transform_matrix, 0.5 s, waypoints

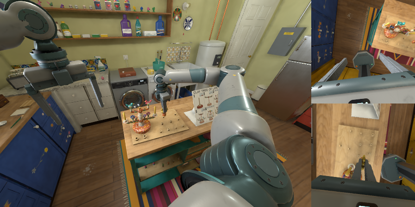R 501 -507 196, -5 -13 -99, -91 42 -1, 11. L 519 -63 429, 0 0 -100, 0 -100 0, 128. Camera 120 -63 678, 59 -55 -59, -68 -73 0
right matrix: -0.421 -0.905 -0.055 0.501 -0.895 0.425 -0.134 -0.507 0.144 -0.007 -0.990 0.196; gripper: 0.011
left matrix: 1.000 0.001 -0.002 0.519 0.001 -1.000 0.003 -0.063 -0.002 -0.003 -1.000 0.429; gripper: 0.128

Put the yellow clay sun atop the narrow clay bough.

right matrix: -0.421 -0.905 -0.058 0.570 -0.896 0.425 -0.129 -0.383 0.141 -0.002 -0.990 0.273; gripper: 0.006
left matrix: 1.000 0.001 -0.002 0.519 0.001 -1.000 0.002 -0.062 -0.002 -0.002 -1.000 0.430
